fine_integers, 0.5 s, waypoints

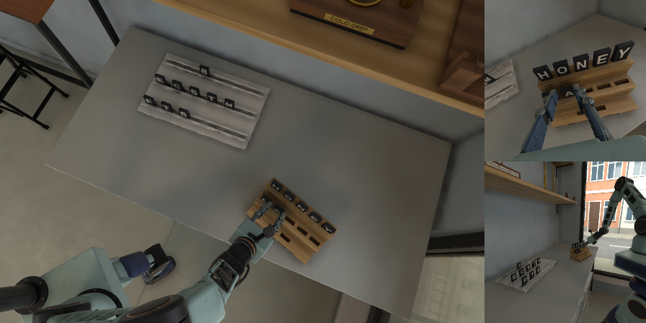R 569 3 143, 71 25 -66, 32 -95 -1, 39. Base. Camera 408 -64 1147, 16 24 -96, 86 -51 1
56945,284,14276,-27086,-4445,-12145,3883,0,0,0

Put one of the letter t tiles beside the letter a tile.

57220,18972,15814,-26779,-6276,-11130,5383,-3,-1,0
